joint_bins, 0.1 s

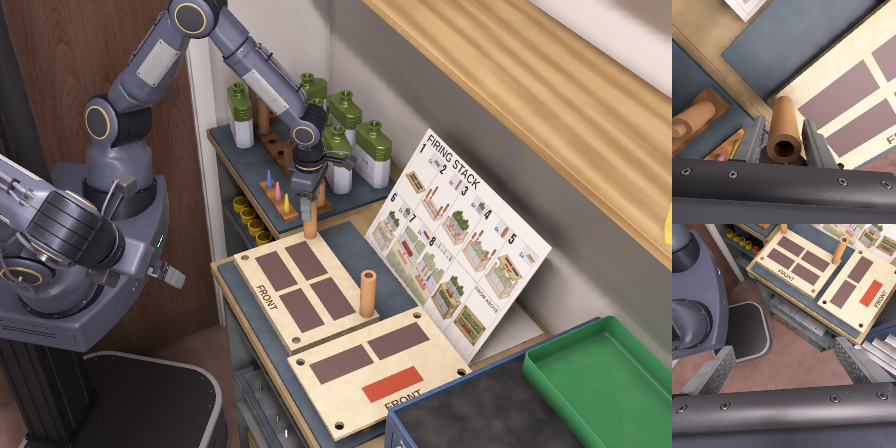R joints -9 -3 -33 81 13 100 -102, 350 -340 439, 10 54 -84, 98 -18 0, 110. L joints -22 40 -29 101 -3 42 -4, 476 205 116, 1 0 -100, -10 -99 0, 40. Torso joints 566. Base. Camera 789 -1114 1300, -14 73 -67, 98 20 1

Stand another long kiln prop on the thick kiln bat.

128 128 128 128 128 128 128 255 126 124 127 127 127 133 129 92 128 128 128 128
